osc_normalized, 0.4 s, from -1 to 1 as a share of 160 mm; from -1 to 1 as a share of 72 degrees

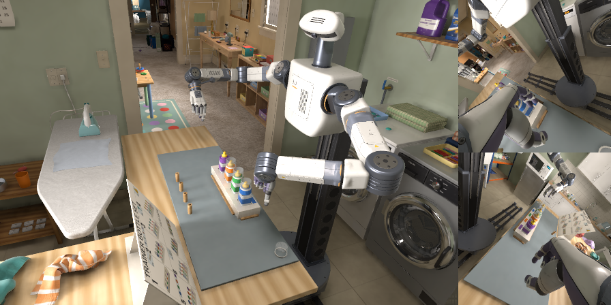R 450 -387 227, 0 1 -100, 0 100 1, 16, tips 15 25 124, 15 69 126, 6 43 74, -10 40 66, -22 39 59. L 387 264 179, -1 -1 -100, 50 87 -1, 60, tips 15 -9 124, 24 -84 126, 6 -84 125, -10 -40 66, -21 -39 59. Base. Camera 849 1027 866, -32 -80 -50, -94 35 4

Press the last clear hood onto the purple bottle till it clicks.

[0.000, 0.000, 0.000, 0.000, 0.000, 0.000, 0.68, 0.000, 0.000, 0.000, 0.000, 0.000, 0.000, 0.000, 0.000, 0.000, 0.000, 0.000, 0.000, 0.000, 0.000, 0.000, -0.044, 0.534, -0.167, 0.000, 0.000, 0.000, -0.25, 0.000, 0.000, 0.000, 0.000, 0.000, 0.000, 0.000, 0.000, 0.000, 0.000, 0.000, 0.000, 0.000, 0.000, 0.000, 0.000, 0.000, 0.000]
